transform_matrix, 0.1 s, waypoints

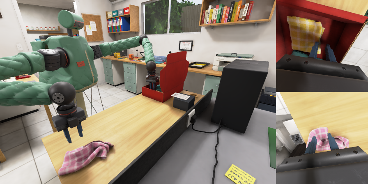R 575 -549 78, 0 0 -100, 36 93 0, 38. L 718 181 41, 13 -5 -99, -92 36 -14, 24. Base. Camera 1003 -838 468, -36 85 -39, 92 38 -2
right matrix: -0.931 0.364 0.001 0.575 0.364 0.931 0.001 -0.549 0.000 0.001 -1.000 0.078; gripper: 0.038
left matrix: -0.367 -0.921 0.130 0.718 -0.930 0.364 -0.049 0.181 -0.002 -0.139 -0.990 0.041; gripper: 0.024
base: 0.000 0.000 0.000

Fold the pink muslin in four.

right matrix: -0.931 0.364 -0.015 0.574 0.364 0.931 0.003 -0.549 0.015 -0.003 -1.000 0.078
left matrix: -0.367 -0.919 0.146 0.716 -0.930 0.363 -0.053 0.179 -0.005 -0.156 -0.988 0.065
